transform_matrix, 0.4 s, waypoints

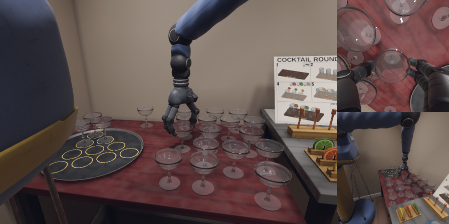R 736 -204 106, 0 -1 -100, -71 71 -1, 81, tips 0 -56 176, 15 47 178, -15 48 178. Camera -13 -315 446, 92 20 -34, 21 -98 -3
matrix: -0.705 -0.709 0.004 0.736 -0.709 0.705 -0.007 -0.204 0.002 -0.008 -1.000 0.106; gripper: 0.081; thumb: 0.000 -0.056 0.176; index: 0.015 0.047 0.178; middle: -0.015 0.048 0.178

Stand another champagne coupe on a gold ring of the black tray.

matrix: -0.705 -0.709 0.005 0.735 -0.709 0.705 -0.007 -0.200 0.001 -0.008 -1.000 0.146; gripper: 0.065; thumb: 0.000 -0.045 0.175; index: 0.015 0.037 0.177; middle: -0.015 0.038 0.177
